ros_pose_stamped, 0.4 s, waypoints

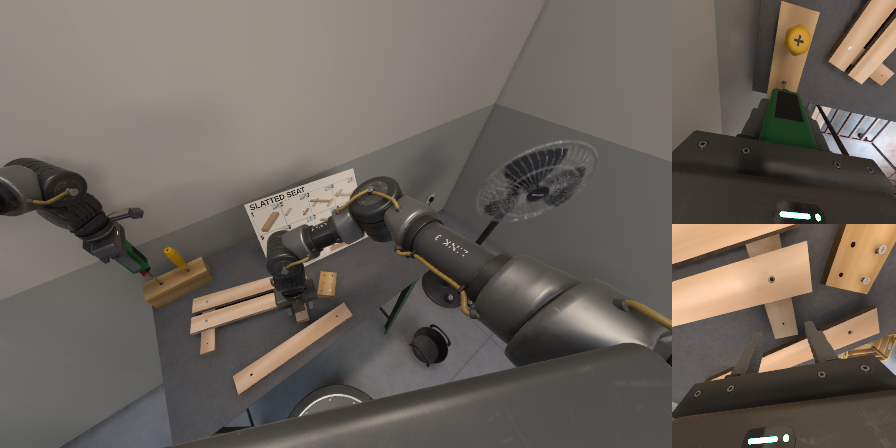R 419 51 63, 0 0 -100, 15 -99 0, 56. L 580 503 212, 0 0 -100, -91 -42 0, 42. Base. Camera 129 -13 767, 66 -12 -75, -17 -98 0
right_pose: {position: {x: 0.4188, y: 0.0511, z: 0.0635}, orientation: {x: 0.997, y: 0.075, z: -0.001, w: 0.002}}
right_gripper: {position: 0.0565}
left_pose: {position: {x: 0.5798, y: 0.5033, z: 0.2118}, orientation: {x: -0.844, y: 0.537, z: 0.003, w: 0.001}}
left_gripper: {position: 0.0418}
base: {forward: 0.0000, left: 0.0000, turn_left: 0.000}

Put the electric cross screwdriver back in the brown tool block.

right_pose: {position: {x: 0.4187, y: 0.0509, z: 0.0639}, orientation: {x: 0.997, y: 0.074, z: -0.001, w: 0.002}}
left_pose: {position: {x: 0.5796, y: 0.5029, z: 0.1624}, orientation: {x: -0.844, y: 0.537, z: 0.002, w: 0.002}}
left_gripper: {position: 0.0317}
